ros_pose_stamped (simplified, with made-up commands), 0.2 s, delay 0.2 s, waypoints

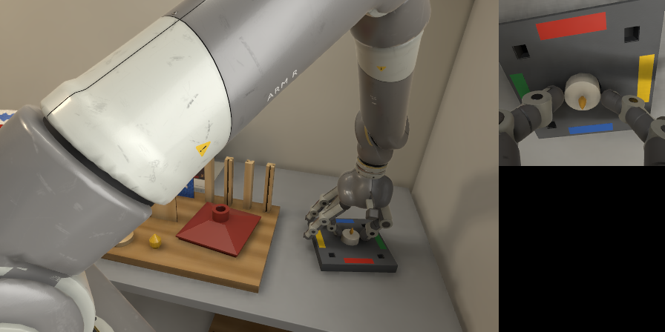R 700 -2 51, 11 7 -99, -52 85 0, 40, tips 0 -32 176, 30 100 174, 0 31 178, -30 100 174. Camera 61 -220 537, 67 58 -46, 67 -74 5
pose: {position: {x: 0.6997, y: -0.0019, z: 0.0510}, orientation: {x: -0.269, y: 0.961, z: 0.018, w: 0.064}}
gripper: {position: 0.0399}
thumb: {thumb_x: 0.0000, thumb_y: -0.0320, thumb_z: 0.1760}
index: {index_x: 0.0303, index_y: 0.1004, index_z: 0.1740}
middle: {middle_x: 0.0000, middle_y: 0.0312, middle_z: 0.1783}
ring: {ring_x: -0.0303, ring_y: 0.0998, ring_z: 0.1741}

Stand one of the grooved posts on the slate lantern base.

pose: {position: {x: 0.6996, y: -0.0019, z: 0.0508}, orientation: {x: -0.269, y: 0.961, z: 0.018, w: 0.063}}
gripper: {position: 0.0528}
thumb: {thumb_x: 0.0000, thumb_y: -0.0390, thumb_z: 0.1760}
index: {index_x: 0.0303, index_y: 0.1212, index_z: 0.1602}
middle: {middle_x: 0.0000, middle_y: 0.0372, middle_z: 0.1783}
ring: {ring_x: -0.0303, ring_y: 0.1174, ring_z: 0.1633}
